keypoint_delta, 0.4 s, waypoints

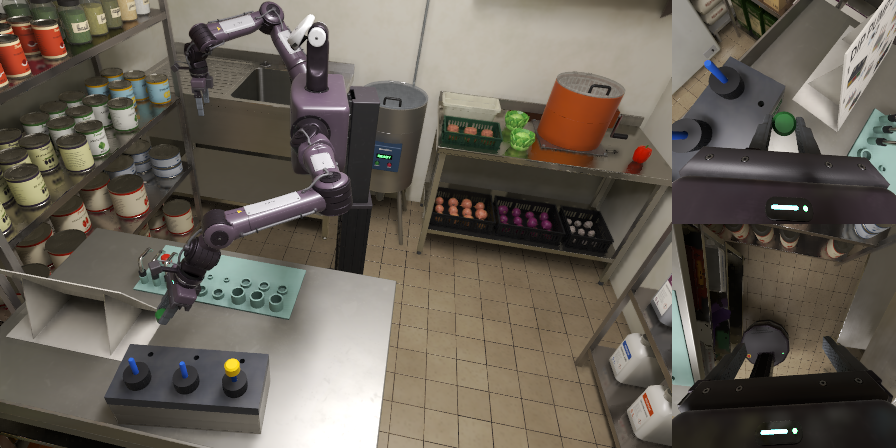R -473 755 1624, 0 100 0, -6 0 100, 110. L -383 895 716, -53 82 -21, -37 -1 93, 32. Base. Camera 1109, 4 63 78, 100 -6 0

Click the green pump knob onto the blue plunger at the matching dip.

R500500500 L470463430513501449527500480 B500500500
